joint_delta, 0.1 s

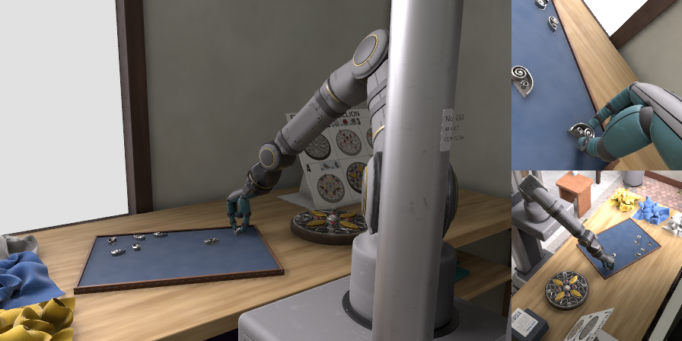R joints 46 45 40 101 -40 10 3, 571 -70 23, 2 0 -100, 98 18 2, 7, tips 13 25 104, 13 51 106, 5 37 60. Torso joints 505. Base. Camera -282 471 373, 80 -56 -21, -57 -82 0

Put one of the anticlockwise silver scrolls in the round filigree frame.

R584498593501514558435493t500504499i500496499m500500498 B500500500
